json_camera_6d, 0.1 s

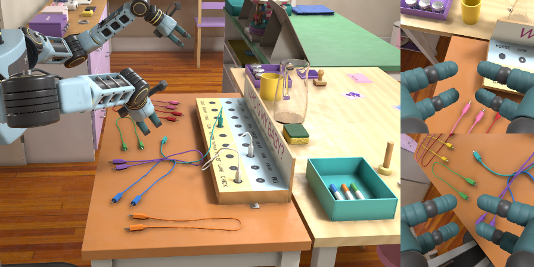R -161 -48 1361, 0 28 96, 59 78 -22, 19, tips 19 -18 109, 19 17 109, -19 17 109, -19 -17 109. L -47 -330 1796, 72 50 48, 29 41 -86, 18, tips 19 17 109, 19 -17 109, -19 -17 109, -19 17 109. Base. Camera 696, 2 -91 -42
{"right": {"position": [-0.161, -0.048, 1.361], "rotation": [0.809, -0.565, 0.163, 0.588, 0.778, -0.222], "gripper": 0.019, "thumb": [0.019, -0.018, 0.109], "index": [0.019, 0.017, 0.109], "middle": [-0.019, 0.017, 0.109], "ring": [-0.019, -0.017, 0.109]}, "left": {"position": [-0.047, -0.330, 1.796], "rotation": [0.632, -0.761, -0.148, 0.291, 0.409, -0.865], "gripper": 0.018, "thumb": [0.019, 0.017, 0.109], "index": [0.019, -0.017, 0.109], "middle": [-0.019, -0.017, 0.109], "ring": [-0.019, 0.017, 0.109]}, "base": [0.000, 0.000, 0.000]}

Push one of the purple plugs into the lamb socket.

{"right": {"position": [-0.188, -0.045, 1.358], "rotation": [0.835, -0.421, 0.355, 0.547, 0.703, -0.454], "gripper": 0.019, "thumb": [0.019, -0.018, 0.109], "index": [0.019, 0.018, 0.109], "middle": [-0.019, 0.018, 0.109], "ring": [-0.019, -0.018, 0.109]}, "left": {"position": [-0.047, -0.330, 1.796], "rotation": [0.632, -0.761, -0.147, 0.291, 0.408, -0.865], "gripper": 0.018, "thumb": [0.019, 0.017, 0.109], "index": [0.019, -0.017, 0.109], "middle": [-0.019, -0.017, 0.109], "ring": [-0.019, 0.017, 0.109]}, "base": [0.000, 0.000, -0.001]}
